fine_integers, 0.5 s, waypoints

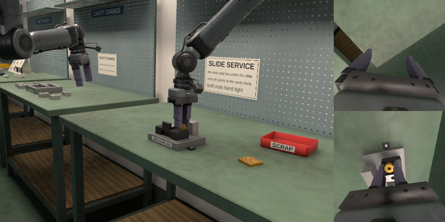R 179 -312 81, 0 0 -100, -78 63 0, 25. L 426 164 180, 11 -13 -98, -99 -6 -10, 94. Base. Camera -834 -458 336, 96 19 -20, 20 -98 2
17901,-31203,8060,13528,-28342,-52,2539,42606,16385,17954,22536,-21382,2678,9400,0,0,0

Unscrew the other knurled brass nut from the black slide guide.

17889,-31220,8100,27053,-15933,-56,0,42611,16371,17953,22534,-21380,2679,9400,59,-19,6
